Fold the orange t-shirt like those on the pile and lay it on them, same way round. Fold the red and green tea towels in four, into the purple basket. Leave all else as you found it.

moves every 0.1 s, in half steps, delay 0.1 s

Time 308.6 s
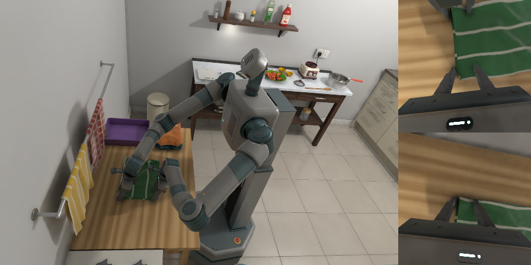C541 R433811463469595501493496600056e482742543 L477811466469595500493498600056e526728389

hold
hold
hold
hold
hold
R502502502500500500497 L500504500498500500497
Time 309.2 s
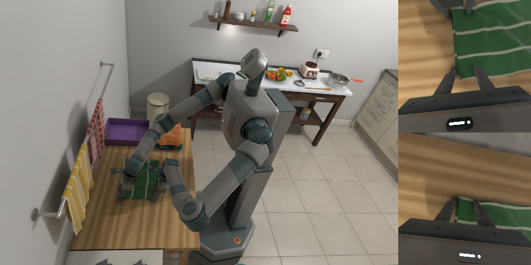C541 R433811463469595501493497600056e482742543 L477811466469595500493498600056e526728389

L500504502
R502502504 L500504502498500500497
R502502504500500500497 L500504502500500500500
L500504502500500500497
R500502506500500500497
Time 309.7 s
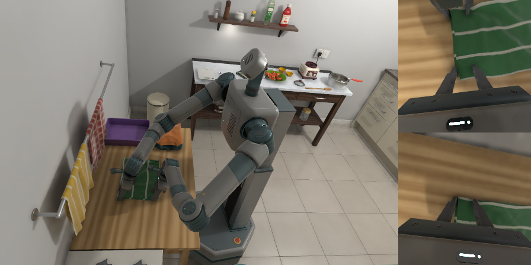C541 R433811463469595501493497600050e482742543 L477811466469595500493497600050e526728389

L502504502500500500497
R500504508500500500497 L500504504
L502506504498500500497
R500504506500500500497
R500504508 L502506504498500500497
